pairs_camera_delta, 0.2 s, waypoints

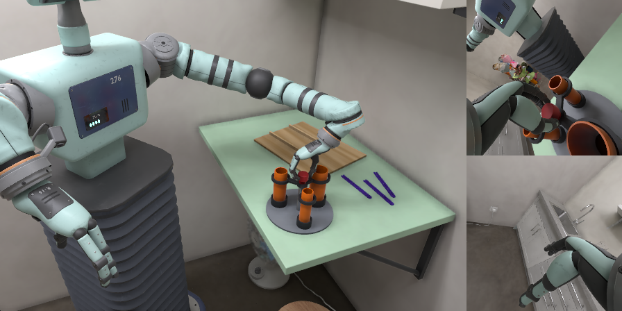R -197 134 469, 1 84 54, 84 29 -47, 81, tips 13 -10 103, 18 89 104, 3 90 105. L 198 54 1004, 0 85 53, 97 -13 20, 28, tips 14 -18 105, 20 -59 105, 6 -59 106. Base. Camera 721, -1 -84 -54

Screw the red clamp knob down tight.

R: position x=+0 y=+0 z=+0 rotation rx=-0.1 ry=+0.0 rz=+0.0 | L: position x=+0 y=+0 z=+1 rotation rx=+0.1 ry=-16.3 rz=-9.8 grip=+6 thumb thumb_x=+0 thumb_y=+4 thumb_z=+0 index index_x=+0 index_y=-4 index_z=+0 middle middle_x=+0 middle_y=-4 middle_z=+0 | base forward=+0 left=+0 turn_left=+0.0
